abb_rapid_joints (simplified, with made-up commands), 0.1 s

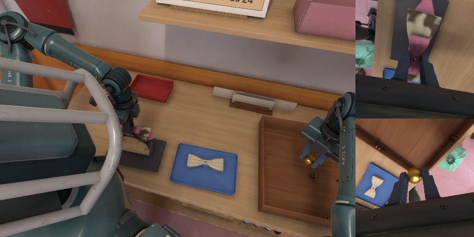R joints 106 54 -88 73 -85 108 -145, 514 -391 233, -1 0 -100, -27 -96 1, 26. L joints 134 39 -119 129 -62 72 11, 320 136 169, 0 1 -100, 91 41 0, 19. Torso joints 358. Base. Camera 43 -272 783, 51 37 -77, 60 -80 1
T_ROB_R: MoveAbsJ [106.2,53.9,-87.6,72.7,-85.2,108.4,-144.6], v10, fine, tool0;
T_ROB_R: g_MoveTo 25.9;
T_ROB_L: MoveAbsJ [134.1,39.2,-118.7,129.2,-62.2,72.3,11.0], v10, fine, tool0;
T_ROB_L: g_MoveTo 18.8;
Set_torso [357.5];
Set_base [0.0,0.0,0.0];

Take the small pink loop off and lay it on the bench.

T_ROB_R: MoveAbsJ [106.2,53.8,-87.6,72.5,-85.2,108.4,-144.6], v10, fine, tool0;
T_ROB_R: g_MoveTo 0.0;
T_ROB_L: MoveAbsJ [136.3,39.6,-118.2,127.1,-59.4,74.5,8.4], v150, fine, tool0;
T_ROB_L: g_MoveTo 14.0;
Set_base [-0.1,0.0,0.0];
